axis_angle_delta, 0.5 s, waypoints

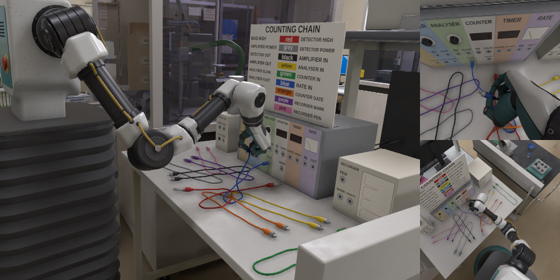R 509 -288 924, -8 60 -80, 77 -47 -43, 0, tips 18 38 105, 18 62 107, 6 45 63, -10 43 55, -22 42 50. Base. Camera -262 -1063 1266, 60 75 -27, 79 -62 3

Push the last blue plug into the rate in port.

position: 3.1 -5.5 0.3; rotation: -0.07 0.06 -1.00 33.4; gripper: 0.0; thumb: 0.0 0.5 -0.3; index: 0.0 -0.5 -0.3; middle: 0.0 -0.1 0.0; ring: 0.0 0.0 0.0; little: 0.0 0.0 0.0
base: 0.0 0.0 0.0
